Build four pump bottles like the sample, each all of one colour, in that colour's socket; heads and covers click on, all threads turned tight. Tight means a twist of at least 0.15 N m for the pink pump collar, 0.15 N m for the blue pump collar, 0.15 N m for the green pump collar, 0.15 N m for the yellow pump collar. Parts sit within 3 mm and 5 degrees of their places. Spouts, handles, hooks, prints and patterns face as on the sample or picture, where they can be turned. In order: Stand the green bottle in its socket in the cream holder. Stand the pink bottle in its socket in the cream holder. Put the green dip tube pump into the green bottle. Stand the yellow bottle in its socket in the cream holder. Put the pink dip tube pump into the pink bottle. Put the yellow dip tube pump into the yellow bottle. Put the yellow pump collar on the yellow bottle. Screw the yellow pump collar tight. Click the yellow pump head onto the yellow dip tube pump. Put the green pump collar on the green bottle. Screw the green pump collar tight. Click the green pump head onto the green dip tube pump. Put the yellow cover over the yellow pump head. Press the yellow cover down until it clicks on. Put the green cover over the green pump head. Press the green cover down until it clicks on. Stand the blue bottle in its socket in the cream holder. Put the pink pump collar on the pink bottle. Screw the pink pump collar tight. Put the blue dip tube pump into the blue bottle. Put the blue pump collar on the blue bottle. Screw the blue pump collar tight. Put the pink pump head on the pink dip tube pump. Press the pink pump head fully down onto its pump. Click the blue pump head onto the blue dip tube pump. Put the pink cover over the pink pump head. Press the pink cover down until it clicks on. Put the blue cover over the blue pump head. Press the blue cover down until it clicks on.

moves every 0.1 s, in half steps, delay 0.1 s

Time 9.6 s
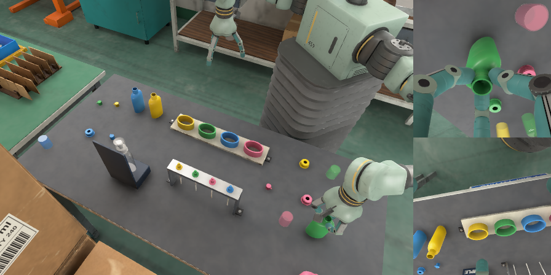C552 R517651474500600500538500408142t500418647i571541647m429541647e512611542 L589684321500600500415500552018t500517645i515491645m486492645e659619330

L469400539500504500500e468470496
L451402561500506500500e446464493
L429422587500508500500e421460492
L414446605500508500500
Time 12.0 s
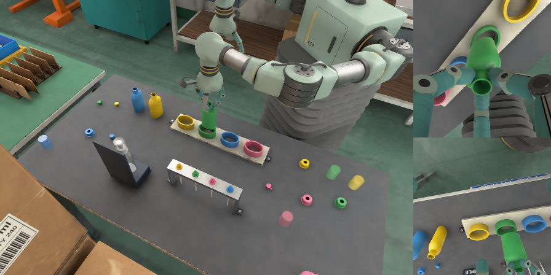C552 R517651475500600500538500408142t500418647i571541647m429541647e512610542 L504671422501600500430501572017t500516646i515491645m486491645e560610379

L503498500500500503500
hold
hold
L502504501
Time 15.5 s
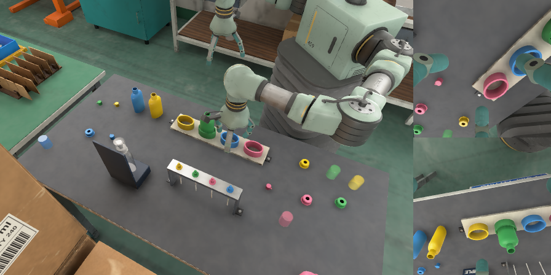C552 R517651475500600500538500408142t500418647i571541647m429541647e512610542 L524671381499600500430499571082t500549647i542476646m458475646e587610347

L572506360
L572506360
L572504360
L574504361
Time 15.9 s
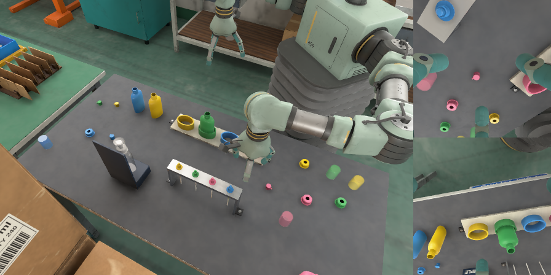C552 R517651475500600500538500408142t500418647i571541647m429541647e512611542 L536672356499600500430499571082t500549647i542476646m458475646e605610337

L574504361
L574504361
L574504361
L573504362
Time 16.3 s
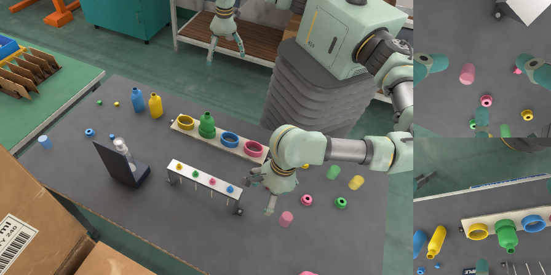C552 R517651474500600500538500408142t500418647i571541647m429541647e512611542 L548673331499600500430499571082t500549647i542476646m458475646e620611332

L573504362
L572504364498500499500
L569504367
L565504377
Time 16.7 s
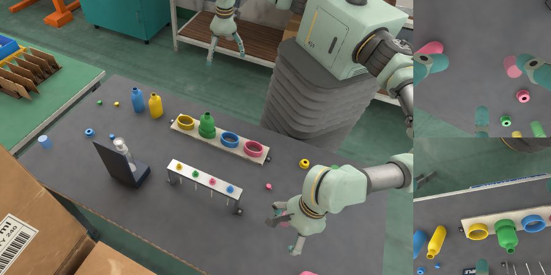C552 R517651474500600500538500408142t500418647i571541647m429541647e512611542 L561675307499600501430499571082t500549647i542476646m458475646e628612330

L556502395
L547500415
L532498442
L521496464
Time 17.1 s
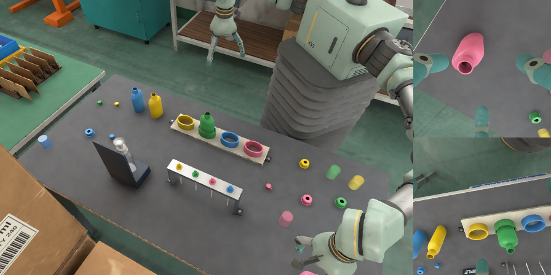C552 R517651474500600500538500408142t500418647i571541647m429541647e512611542 L571676287500600501430499571082t500549647i542476646m458475646e627613330

L512496484
hold
hold
hold
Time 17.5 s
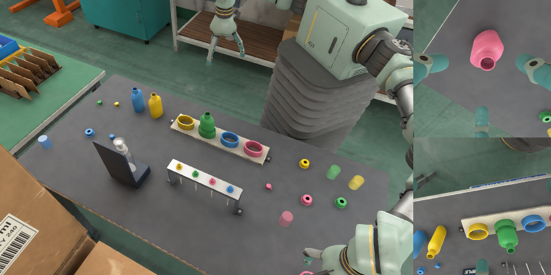C552 R517651474500600500538500408142t500418647i571541647m429541647e512611542 L573676281500600500430500571082t500549647i542476646m458475646e625613330

L498510506t500496500i496502500m504502500
L496524509t500488500i490506500m510506500
L495540511t500488500i490506500m510506500
L493544510t500488500i490506500m510506500
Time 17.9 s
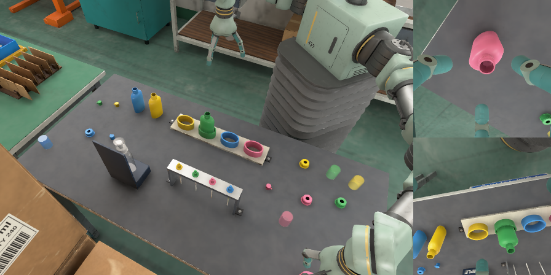C552 R517651474500600500538500408142t500418647i571541647m429541647e512611542 L573679282500600500430500571068t500541647i537479646m463479647e625614330

L496540509t500488500i490506500m510506500
L497530508t500488500i490506500m510506500
L500518507t500488500i490506500m510506500
L501508506t500489500i490506500m510506500
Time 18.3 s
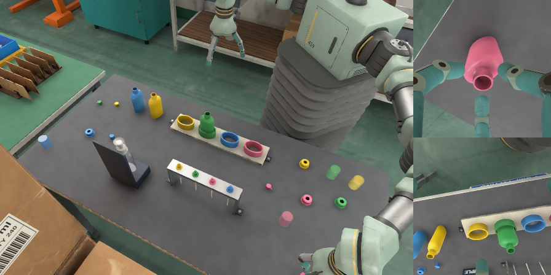C552 R517651474500600500538500408142t500418647i571541647m429541647e512611542 L572686283500600500430500571040t500526647i525486647m475486647e624618330

Lt500495500i496502500m504503500
L502498504t500497500i495502500m505503500
Lt500497499i497502499m503502499
L502494504t500493498i492504497m508504497
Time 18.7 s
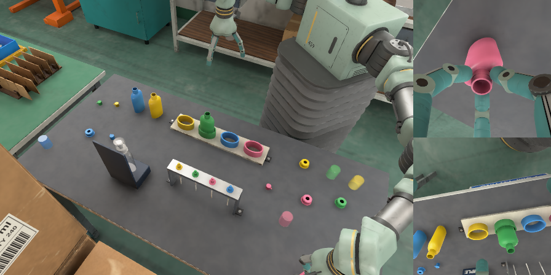C552 R517651474500600500538500408142t500418647i571541647m429541647e512611542 L572687283500600500430500571023t500518647i517490647m483490647e624619330

L502482504t500498499i498501499m502501499
L501468506t500496498i494504497m506504497
L500442517500498500500t500492496i489507494m511506494
L497424535t500491496i488508494m513507494
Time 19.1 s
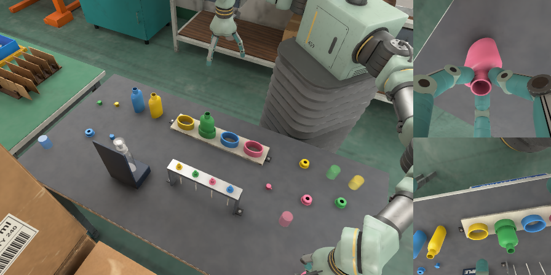C552 R517651474500600500538500408142t500418647i571541647m429541647e512611542 L571683283500600500429500571018t500516646i515491646m485492646e625617330

L488414571500496500500t500491496
L482422603500494500500t500491496
L475442633500492500500
L471462649500492500500i489506494m511505494
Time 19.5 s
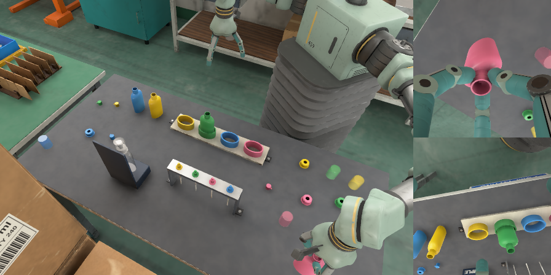C552 R517651474500600500538500408142t500418647i571541647m429541647e512611542 L569671295500600500428500569017t500516646i515492646m485492646e631611330

L469478658501490498500
L468488660501490498500t500492497i490506495m510505495
L470492661503490500500
L468494662502490501500
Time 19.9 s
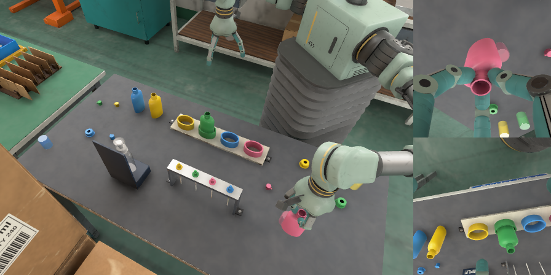C552 R517651474500600500538500408142t500418647i571541647m429541647e512611542 L564668322500600499424501565017t500516646i515491646m485492646e635610329

L468492662502490501500t500493497i491505496m509504496
L470492661502490501500t500494497i492504497m507504497
L470492661503490500500t500495497i493504497m506503497
L468494660503490500500t500496498i494504497
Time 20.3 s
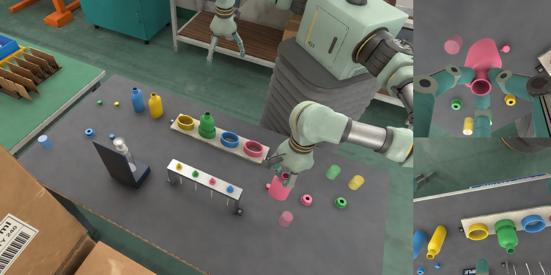C552 R517651474500600500538500408142t500418647i571541647m429541647e512610542 L558667349500600500420500560018t500516646i515491646m485492646e628610330

L468494660500490500500i495503498m505502498
L469496658500490500500t500495498i493505497m507503497
L473498653500492500500t500494497i492505496m508504496
L474502644502492501500
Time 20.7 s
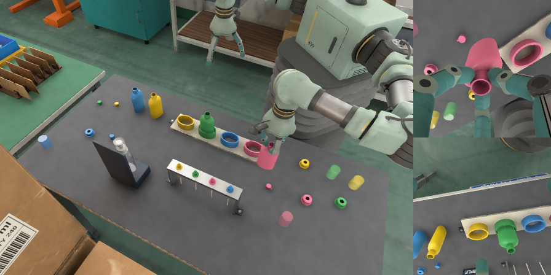C552 R517651474500600500538500408142t500418647i571541647m429541647e512610542 L553666377500600499417500556018t500516646i515491646m485491646e612609334

L477508624502494501500
L482514600i491505495
L489518566t500493497i490506495m510505496
L495518538501498498500t500492497m510505495
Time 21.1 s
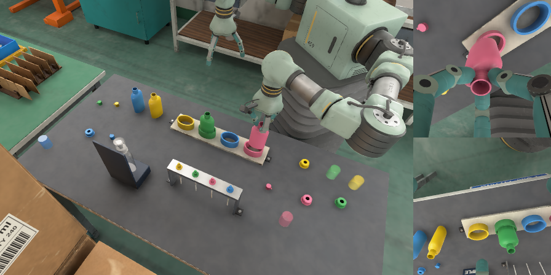C552 R517651475500600500538500408142t500418647i571541647m429541647e512610542 L549668397500600500415500553017t500516646i515491646m485492646e594611342

L499512514t500492496i489506494m511505494
L502504504502498501500i490506495m511505495
Lt500493497i491506495m509504496
hold
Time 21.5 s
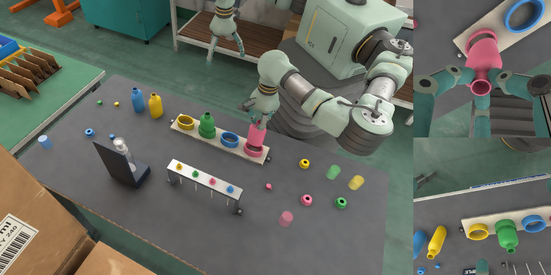C552 R517651475500600500538500408142t500418647i571541647m429541647e512610542 L548671401500600500415500552017t500515646i515491646m485492646e591613345

L502498501i490506495m510505495
hold
hold
L503498500i491505496m509504496
L504500498t500494497
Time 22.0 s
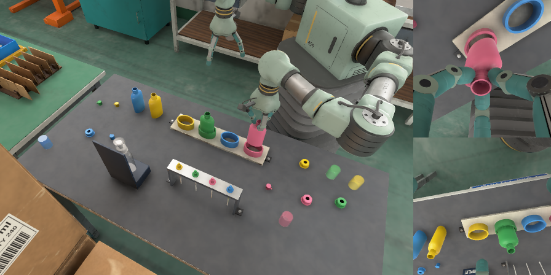C552 R517651475500600500538500408142t500418647i571541647m429541647e512610542 L548671401500600500415499552017t500516646i515491646m485492646e591613344

Li492505496m508504496
hold
hold
L503510500500508500500t500493497i491505495m509504496
L504526498500514500500
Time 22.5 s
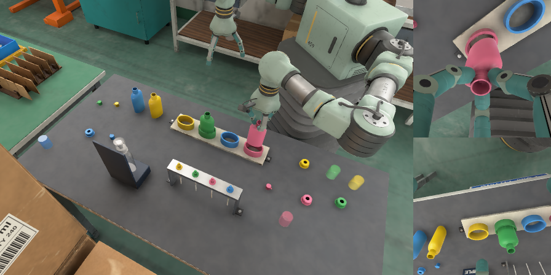C552 R517651475500600500538500408142t500418647i571541647m429541647e512610542 L548671400500600500415499552017t500516646i515491646m485492646e591613344

L504546498498514499500
L506558499i490506495m510505495
L504558501500504500500t500492497
L503548502
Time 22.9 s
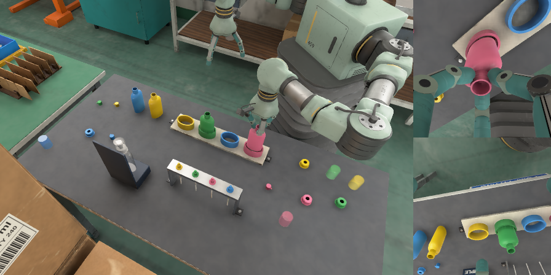C552 R517651475500600500538500408142t500418647i571541647m429541647e512610542 L548678400500600500418500558017t500516646i515491646m485492646e591617344

L502528501
L502512501t500493497
Lt500494497i492505496m508504496
Lt500495498i493504497m507503497
